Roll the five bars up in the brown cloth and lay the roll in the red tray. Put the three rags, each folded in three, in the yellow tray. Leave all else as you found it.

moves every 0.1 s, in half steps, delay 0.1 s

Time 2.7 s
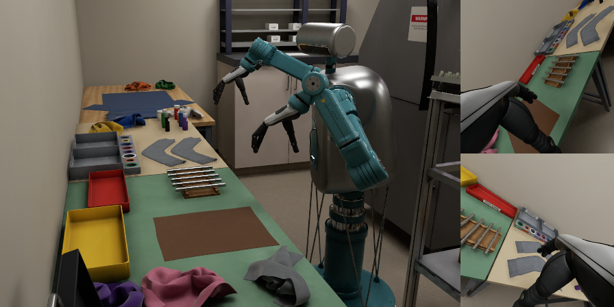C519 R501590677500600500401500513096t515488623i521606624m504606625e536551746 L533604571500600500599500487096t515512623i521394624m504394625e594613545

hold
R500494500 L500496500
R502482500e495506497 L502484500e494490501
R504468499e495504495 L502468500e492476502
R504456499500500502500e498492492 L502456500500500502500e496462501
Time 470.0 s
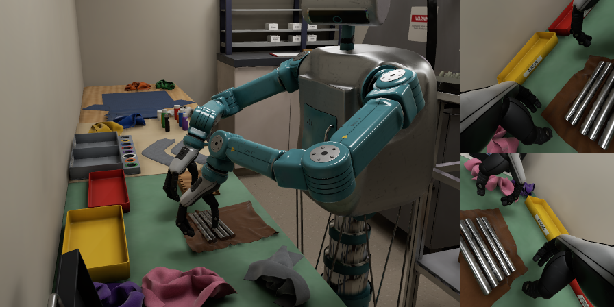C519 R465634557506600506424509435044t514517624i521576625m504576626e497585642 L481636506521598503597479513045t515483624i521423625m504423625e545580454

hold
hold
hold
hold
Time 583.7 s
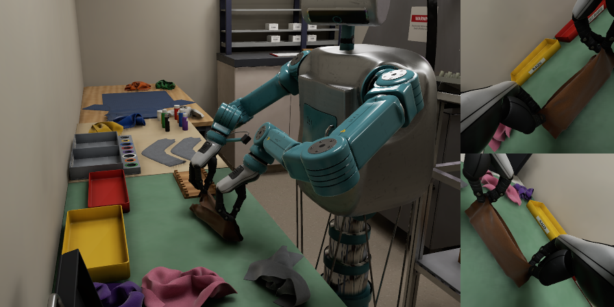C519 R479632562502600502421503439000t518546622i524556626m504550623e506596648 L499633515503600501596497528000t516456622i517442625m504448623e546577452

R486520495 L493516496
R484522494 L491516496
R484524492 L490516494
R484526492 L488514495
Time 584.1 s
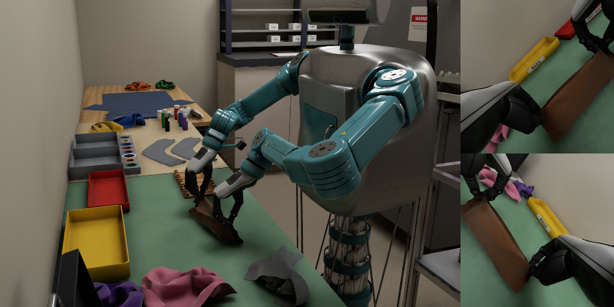C519 R476637560502600502421503439000t518546622i524556626m504550623e506597647 L497636514503600501596497528000t516456622i517442625m504448623e546578453

R482528492 L488514495
R484526494 L489512496
R486522495 L491512496e498498500
R491516496 L493508498
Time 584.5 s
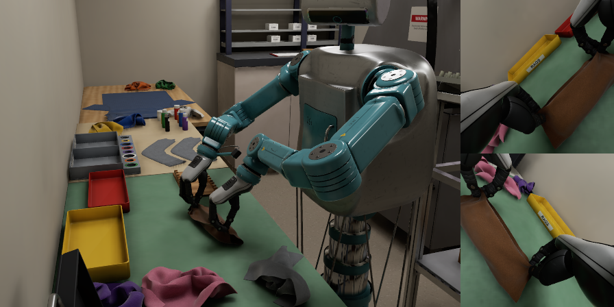C519 R472642559502600502421503439000t518546622i524556626m504550623e507599644 L495639513503600501596497528000t516456622i517442625m504448623e546579453

R493508498
L498500500
L500500500
R500500500
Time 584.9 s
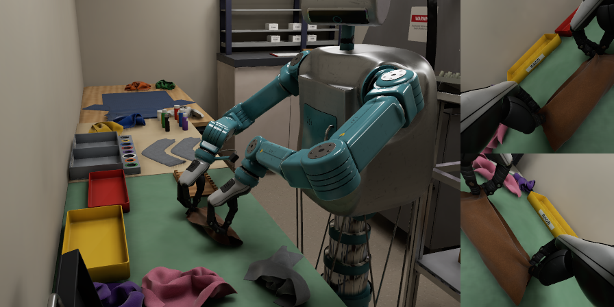C519 R471645558502600502421503439000t518546622i524556626m504550623e507599644 L494640513503600501596497528000t516456622i517442625m504448623e546579453

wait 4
Rt500516493i496484493m500498499
R500502500t498502499i497494497m500504501
Rt497490502i498502499m500509502
Rt497488503i498502500m500510503
Rt497487503i497502500m500509503
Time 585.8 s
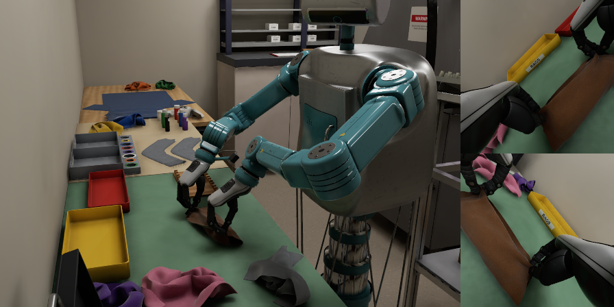C519 R471645558502600502421503439000t517544622i523557625m504553623e507599644 L494640513503600501596497528000t516456622i517442625m504448623e546579453

Ri498503501m500504501
Rt500496500i499503500m500502500
Rt500499499
hold
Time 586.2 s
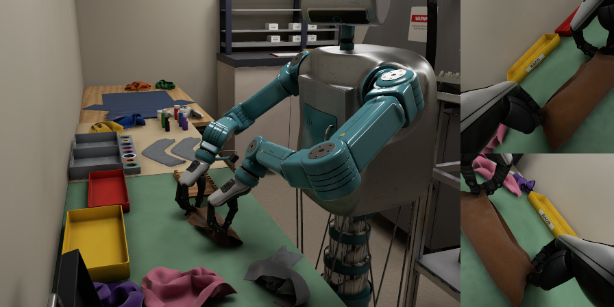C519 R471645558502600502421502439014t515532625i521560626m504561626e507599644 L494640513503600501596497528000t516456622i517442625m504448623e546579453

Rt500499500i500502500m500502500
R500502500t500498500i500503500m500503500
Rt500497500
R498498500t500496500i500503500m500503500
R499492502
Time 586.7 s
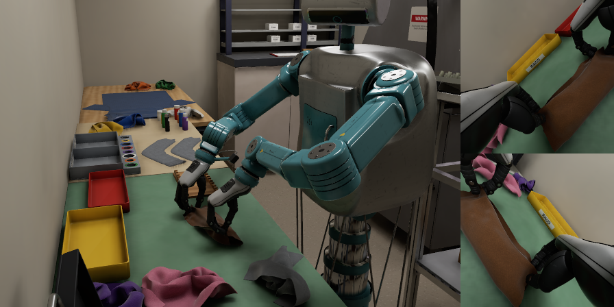C519 R471645558502600502421502439018t515530624i521564625m504564626e507600644 L494640513503600501596497528000t516456622i517442625m504448623e546579453

R499484504t500497500i500503500m500503500
R498476507
R496472509500496500500t500497500i500503500m500503500
R495472512500492500500
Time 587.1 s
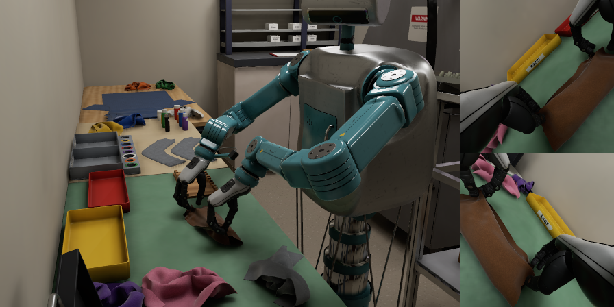C519 R471642559502600501421502439025t515527624i521567625m504567626e506598644 L494640513503600501596497528000t516456622i517442625m504448623e546579453

R492480510499484502500t500498500i500503500m500502500
R489488507499476502500t500498500m500502500
R487496507499468502500e493474520
R487500507496464501500t500498500i500501500m500502500
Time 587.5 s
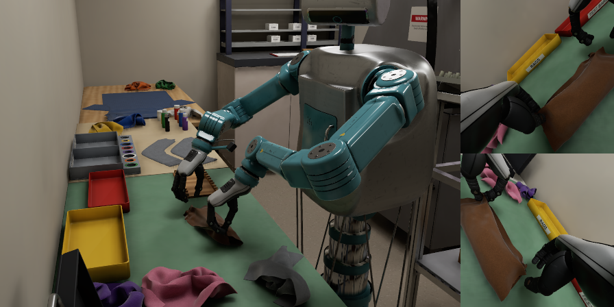C519 R469638561500600501428501430030t515524624i521570625m504569626e505595648 L494640513503600501596497528000t516456622i517442625m504448623e546579453

R485500508496464501500
R485502508497464503500t501498500i500501500
R485500506495464503500i500501500
R487500507496464501500i500502500m500501500
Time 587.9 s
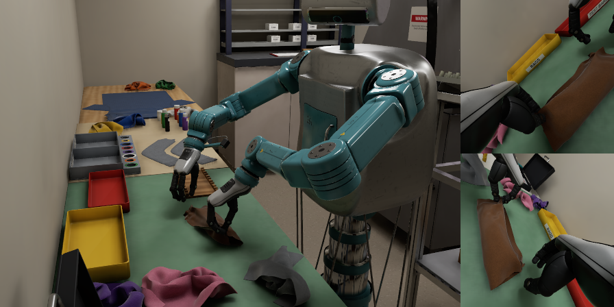C519 R466638562499600499450498414033t515523624i521571625m504571626e504590652 L494640513503600501596497528000t516456622i517442625m504448623e546579453

R485500508496462501500t500499500i500501500
R485502506496462501500t500499500i500501500m500502500
R485502506496464501500m500501500
R485500506494464501500t500498500i500501500m500501500
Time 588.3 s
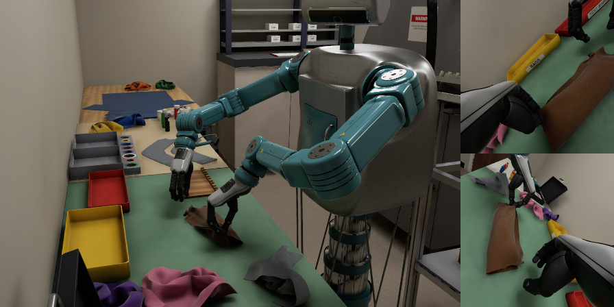C519 R463638564499600495475495403036t515522624i521572625m504572626e502587652 L494640513503600501596497528000t516456622i517442625m504448623e546579453

R485500508494462501500i500501500
R485502508496462501500i500502500m500501500
R485500506496464501500
R487500505496466501500
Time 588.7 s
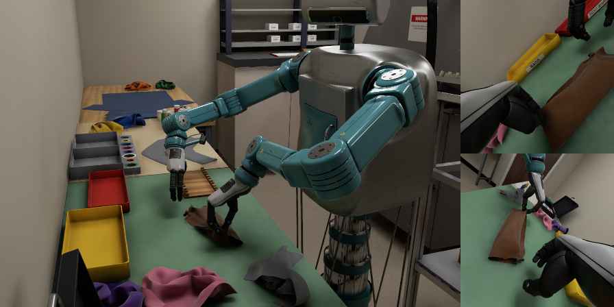C519 R460638565500600491503491400038t515520624i521573625m504573626e500587648 L494640513503600501596497528000t516456622i517442625m504448623e546579453

R493500504498478499500
hold
hold
hold
